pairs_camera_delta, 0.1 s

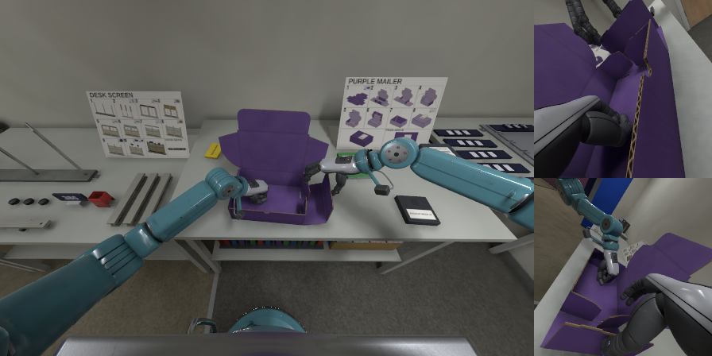R 168 25 562, -18 62 76, -87 -46 17, 71, tips 15 4 124, 22 91 125, 4 89 125. L -34 86 669, -3 57 82, -80 48 -36, 0, tips 34 -67 100, 21 -42 64, 5 -40 64. Base. Head 0 50. Camera 559, 0 -64 -76

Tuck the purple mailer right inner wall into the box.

R: position x=-20 y=-4 z=+8 rotation rx=+0.5 ry=-0.7 rz=-7.9 grip=-1 thumb thumb_x=+0 thumb_y=+1 thumb_z=+0 index index_x=+0 index_y=-1 index_z=+0 middle middle_x=+0 middle_y=+0 middle_z=+0 | L: position x=-6 y=+12 z=+11 rotation rx=-0.7 ry=-1.4 rz=+1.2 thumb thumb_x=-1 thumb_y=+15 thumb_z=+14 index index_x=+0 index_y=+0 index_z=+0 middle middle_x=+0 middle_y=+0 middle_z=+0 | base forward=+0 left=+0 turn_left=+0.0 | head pan=+0.2 tilt=+0.0
